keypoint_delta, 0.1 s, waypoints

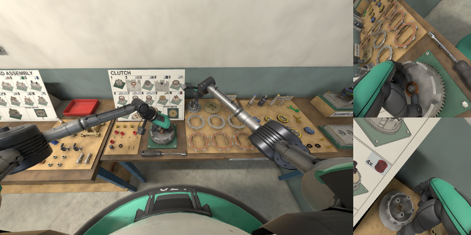R 122 527 562, 1 100 -1, -2 1 100, 66, tips 15 -8 124, 15 102 125, 6 43 74, -10 40 66, -21 39 60. L -81 559 345, -18 98 9, -98 -17 -3, 16, tips 17 -25 107, 17 -67 107, 6 -44 64, -10 -41 58, -21 -41 52. Base. Head -3 51. Camera 595, 0 78 62, 100 0 0

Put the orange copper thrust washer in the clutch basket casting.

R501499501500500504500500495t500500500i500500500m500500498r500500500l500499499 L500502498515503500485497500t500499498i500502499m500500500r499499500l500500500 B500500500 E500499
